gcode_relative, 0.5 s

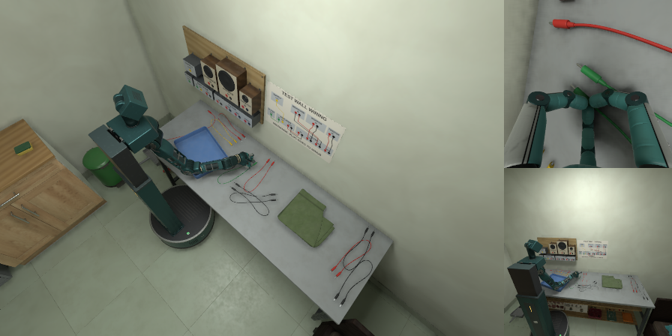R 526 -323 6, 52 -10 -85, -83 15 -53, 5, tips 0 -10 134, 10 6 137, -10 6 138. Base. Camera -214 -1031 1620, 38 35 -86, 67 -74 0

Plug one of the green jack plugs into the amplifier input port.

G91 G1 X-24.7 Y-2.5 Z72.5 A0.7 B11.6 C-1.6 S0.0
M100 (thumb) 0.0 1.1 -0.6
M100 (index) -2.5 -1.8 -1.4
M100 (middle) 2.7 -1.9 -2.0
